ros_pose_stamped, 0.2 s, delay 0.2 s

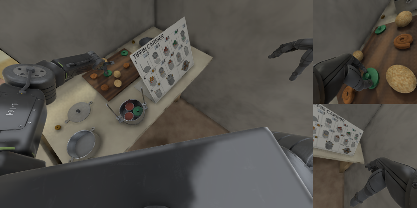R 322 -467 336, 0 0 -100, 100 0 0, 81, tips 13 -11 103, 18 89 104, 3 90 105, -11 90 102, -24 88 86. L 704 217 36, 0 0 -100, -98 -18 0, 13, tips 12 -21 104, 13 -58 105, 5 -36 62, -8 -34 56, -18 -33 50. Base. Camera 115 -12 614, 45 -8 -89, -17 -98 0
right_pose: {position: {x: 0.3216, y: -0.4666, z: 0.3362}, orientation: {x: -0.707, y: -0.707, z: 0.000, w: 0.001}}
right_gripper: {position: 0.0806}
right_thumb: {thumb_x: 0.0126, thumb_y: -0.0105, thumb_z: 0.1032}
right_index: {index_x: 0.0178, index_y: 0.0890, index_z: 0.1043}
right_middle: {middle_x: 0.0033, middle_y: 0.0896, middle_z: 0.1053}
right_ring: {ring_x: -0.0105, ring_y: 0.0899, ring_z: 0.1022}
right_little: {little_x: -0.0237, little_y: 0.0878, little_z: 0.0858}
left_pose: {position: {x: 0.7038, y: 0.2174, z: 0.0363}, orientation: {x: -0.769, y: 0.640, z: 0.000, w: 0.002}}
left_gripper: {position: 0.0132}
left_thumb: {thumb_x: 0.0124, thumb_y: -0.0213, thumb_z: 0.1042}
left_index: {index_x: 0.0128, index_y: -0.0577, index_z: 0.1051}
left_middle: {middle_x: 0.0050, middle_y: -0.0364, middle_z: 0.0625}
left_ring: {ring_x: -0.0083, ring_y: -0.0335, ring_z: 0.0557}
left_little: {little_x: -0.0181, little_y: -0.0330, little_z: 0.0504}
base: {forward: 0.0000, left: 0.0000, turn_left: 0.000}

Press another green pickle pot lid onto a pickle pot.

right_pose: {position: {x: 0.3218, y: -0.4667, z: 0.3362}, orientation: {x: -0.707, y: -0.707, z: 0.000, w: 0.001}}
left_pose: {position: {x: 0.7037, y: 0.2171, z: 0.0363}, orientation: {x: -0.769, y: 0.640, z: 0.000, w: 0.001}}
left_gripper: {position: 0.0065}
left_thumb: {thumb_x: 0.0124, thumb_y: -0.0263, thumb_z: 0.1042}
left_index: {index_x: 0.0128, index_y: -0.0537, index_z: 0.1051}
left_middle: {middle_x: 0.0047, middle_y: -0.0364, middle_z: 0.0620}
left_ring: {ring_x: -0.0084, ring_y: -0.0339, ring_z: 0.0555}
left_little: {little_x: -0.0178, little_y: -0.0331, little_z: 0.0501}
base: {forward: 0.0001, left: 0.0000, turn_left: 0.000}
